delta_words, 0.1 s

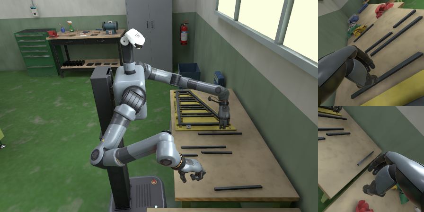R 113 733 623, 5 100 2, 96 -5 26, 41, tips 17 18 124, 26 76 125, 6 76 125, -13 41 66. L 387 837 1136, -1 100 -6, 3 6 100, 18, tips 17 -29 123, 25 -64 124, 6 -64 125, -13 -40 66. Base. Camera 909, -2 51 86, 100 4 0

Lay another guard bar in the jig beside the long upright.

R left 1 open 1t500500499i500501500r500500500 L left 1 down 2 open 1t500500500i500499500m500499500r500500500 B500500500
